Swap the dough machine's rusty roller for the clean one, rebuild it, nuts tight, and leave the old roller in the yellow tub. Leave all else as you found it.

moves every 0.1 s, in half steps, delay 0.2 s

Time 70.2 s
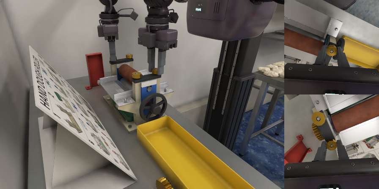C528 R471552420500600500529500404026e482451488 L510552384500600500580500439026e561458336

R502500501500380500500e498506499 L503500499500382500500e497502501
R502500501500382500500 L503500499500382500500e497496505
R502500501500382500500e498504499 L503500499500382500500
R502500501500382500500 L503500499500380500500e496498503
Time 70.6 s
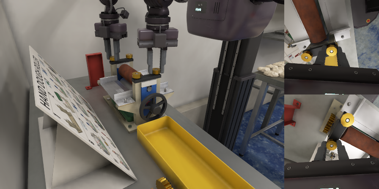C528 R471552420500600500593500463026e482451488 L510552384500600500597500524026e561458336

R502500501500382500500e496504498 L503500499500380500500e498496504
R502500501500382500500 L503500499500382500500
R502500501500388500511e496508500 L503500499500388500511
R502500501500422500500 L503500499500422500500
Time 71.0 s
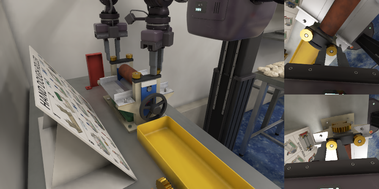C528 R471552420500600500587500550026e482451488 L510552384500600500541500591026e561457336

R502500501500460500500 L503500499500460500500
R502500501500484500500 L503500499500484500500
hold
hold
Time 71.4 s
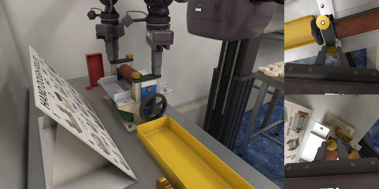C528 R471552420500600500544500590026e482451488 L510552384500600500483500599031e560461335

hold
hold
hold
hold
R502498501500550500500 L502500501500548500500e499488506
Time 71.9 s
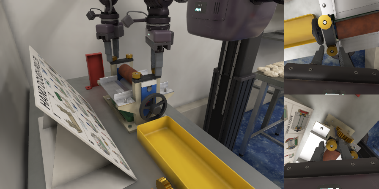C528 R471552420500600500542500591037e482451488 L510552384500600500481500598037e560461335

R502498501500600500500 L502500501500596500500
R501500503500616500500 L504498502500612500500e501480512
R502500501500618500500 L504498502500612500500
R502498501500618500500 L502498501500612500500
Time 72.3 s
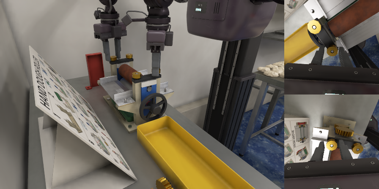C528 R471552420500600500579500561037e481453489 L510552384500600500527500596037e560459335

R502498501500618500500 L502500501500614500500e499480513
R504500502500618500500 L502498501500614500500
R504500502500618500500e498502495 L504498500500612500500e499478515
R502498501500618500500 L504500502500612500500
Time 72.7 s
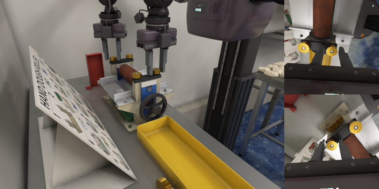C528 R471552420501600500597499476037e478459491 L510552384500600500591500542037e561454338

R503498499500618500500e501498494 L502498501500614500500
R502500501500618500500e502498492 L502498501500614500500
R503498499500618500500e501500494 L503498499499612502500
R504498502500618500500e501500494 L502500501500612500500e502478519
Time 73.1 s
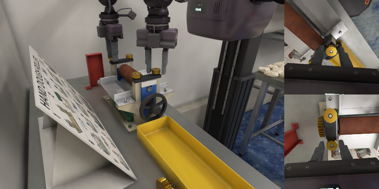C528 R471552420500600499541499409037e478460491 L510552384501600500591499459037e561449341

R504498502500618500500 L502498501500612500500
R502498501500618500500e498502495 L502498501502612501500e501478521
R502500501500618500500e501498494 L502500501502614501500
R503498499500618500500e501498494 L502498501500614500500e498492510
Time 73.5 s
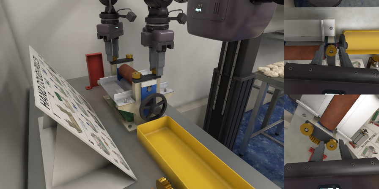C528 R471552420500600499455499411037e478460491 L510552384500600500529500404037e562444345

R504498502501618498500e500500496 L504498502500612500500
R502498501501618498500e497504496 L503500499500612500500e496500503
R502500501500618500500e500500496 L503500499500614500500e496504498
R503500499500618500500 L502498501500612500500e496504498
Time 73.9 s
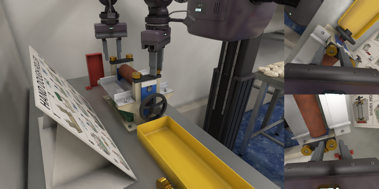C528 R471552420500600500402500480037e478459491 L510552384500600500446500416037e563441348

R503498499500612500484e497506496 L502498501500612500500e496502498
R502498501500580500500 L502500501500614500500e496504498
R504498502500544500500 L502500501500614500500e496504498
R504500502500520500500 L504498500500612500500
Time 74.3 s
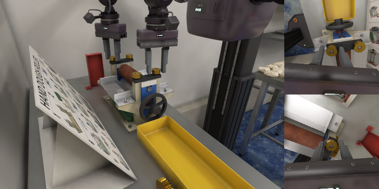C528 R471552420500600500420500560037e477460491 L510552384500600500401500486037e563441347

L504498500500606500484
L502498501500574500500
L502498501500538500500
R502498501500498500492 L502500501500516500500
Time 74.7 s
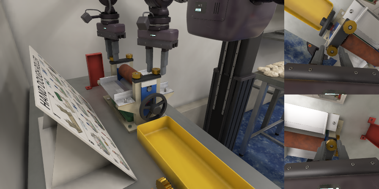C528 R471552420500600500429500570026e477461491 L510552384500600500421500561037e563440349

hold
R502498501500500500500
L504500500500498500492
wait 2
R502498501500450500500e505488494 L504500500500450500500
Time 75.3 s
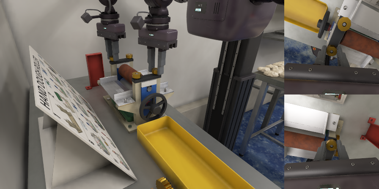C528 R471552420500600500428500570026e477461491 L510552384500600500428500570026e563439350

R502498501500400500500 L504500500500400500500
R502498501500384500500e509478491 L504500500500382500500e491524481
R502498501499382502500 L504500500500380500500
R502498501499380502500e511476490 L504500500500380500500
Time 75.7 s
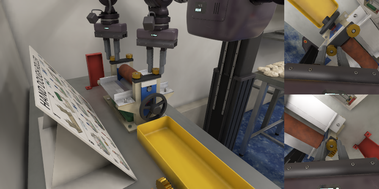C528 R471552420500600500404500529026e478459491 L510552384500600500404500529026e563441347

R502498501499380502500 L503500499500380500500
R502498501499382502500e513476486 L503500499500380500500
R502498501499382502500e509486491 L503500499500380500500
R502498501499382502500 L503500499500380500500e495522487
